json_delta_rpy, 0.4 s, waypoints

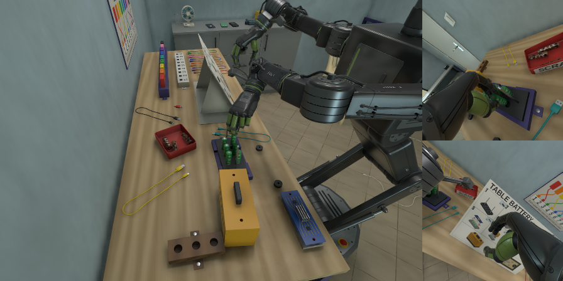R 381 -323 226, 0 2 -100, 100 -1 0, 36, tips 15 21 124, 23 72 125, 7 72 125, -10 40 66, -21 39 59. L 487 -44 103, 11 15 -98, -69 -70 -19, 9, tips 14 -35 123, 24 -60 125, 6 -59 125, -10 -43 56, -22 -42 51. Base. Camera 671 503 566, -13 -73 -67, -98 18 0

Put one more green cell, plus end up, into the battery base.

{"right": {"grip": 0.38, "thumb": {"thumb_x": 0.1, "thumb_y": 0.0, "thumb_z": 0.0}, "middle": {"middle_x": 0.1, "middle_y": -0.5, "middle_z": -0.4}, "ring": {"ring_x": -0.1, "ring_y": -0.1, "ring_z": -0.3}, "little": {"little_x": 0.3, "little_y": 0.0, "little_z": 0.1}}, "left": {"position": {"x": -0.3, "y": 0.2, "z": -11.1}, "rotation": {"roll": 0.9, "pitch": -0.4, "yaw": 0.0}, "grip": 0.00, "thumb": {"thumb_x": 1.9, "thumb_y": -18.1, "thumb_z": -6.9}, "index": {"index_x": -2.0, "index_y": 9.0, "index_z": -3.0}, "middle": {"middle_x": -0.4, "middle_y": 9.9, "middle_z": -4.8}, "ring": {"ring_x": -0.1, "ring_y": -0.2, "ring_z": -0.2}, "little": {"little_x": 0.3, "little_y": 0.0, "little_z": 0.0}}}
